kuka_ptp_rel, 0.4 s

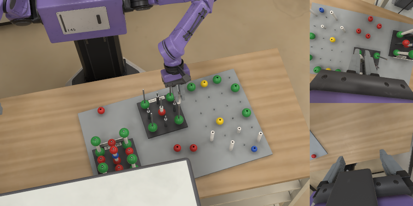R joints 155 -3 -23 77 42 -98 8, 528 -363 1089, 0 0 -100, 0 -100 0, 94. L joints 145 62 52 105 69 95 19, 544 332 1044, 42 7 -91, 17 -98 0, 13. Torso joints 649. Base. Camera 1349 203 2542, -47 2 -88, 12 99 -4

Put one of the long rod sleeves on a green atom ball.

R: PTP_REL {A1 -0.03, A2 -0.03, A3 0.02, A4 -0.04, A5 0.02, A6 -0.03, A7 0.06}
L: PTP_REL {A1 -1.44, A2 1.19, A3 -0.67, A4 1.46, A5 -0.99, A6 -2.12, A7 1.66}
L: GRIP(6.8)
